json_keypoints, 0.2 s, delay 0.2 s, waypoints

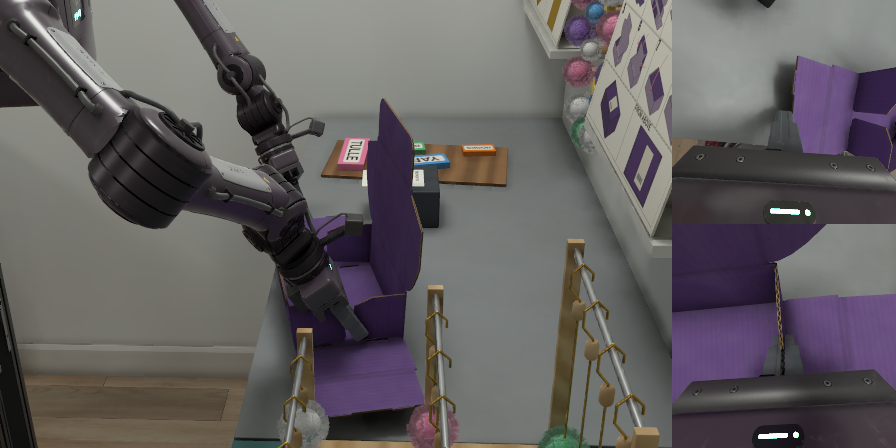R 482 -126 56, 53 3 -85, 9 -100 1, 2. L 427 271 40, 35 -46 -82, 8 -85 51, 0. Base. Camera 386 -1223 767, 6 89 -44, 100 -7 -2
{"right": {"points": [418.7, -130.2, 158.1, 481.0, -115.0, 56.1, 482.9, -137.4, 56.4]}, "left": {"points": [384.8, 325.7, 137.9, 428.0, 262.3, 45.1, 426.4, 279.4, 34.8]}, "base": [0.0, 0.0, 0.000]}

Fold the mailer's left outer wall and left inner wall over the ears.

{"right": {"points": [417.2, -127.4, 159.6, 479.6, -111.8, 57.7, 481.4, -132.2, 57.7]}, "left": {"points": [388.0, 275.5, 200.9, 429.8, 229.6, 97.7, 428.1, 248.2, 90.7]}, "base": [-0.2, -0.4, 0.000]}
